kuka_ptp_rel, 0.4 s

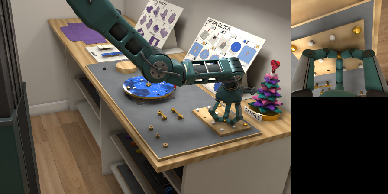R joints -6 37 52 34 -66 120, 611 115 865, 1 1 -100, -52 -85 -1, 12, tips 0 -16 137, 12 7 137, -12 7 137. Torso joints 747. Base. Camera 117 -837 1467, 18 88 -45, 98 -18 4

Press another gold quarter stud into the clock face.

PTP_REL {A1 -0.17, A2 -0.65, A3 5.10, A4 -0.68, A5 -4.14, A6 1.91}
GRIP(0.0)
SET_thumb({thumb_x 0.0, thumb_y 10.7, thumb_z -6.7})
SET_index({index_x -10.6, index_y -6.1, index_z -10.5})
SET_middle({middle_x 10.8, middle_y -5.7, middle_z -10.4})
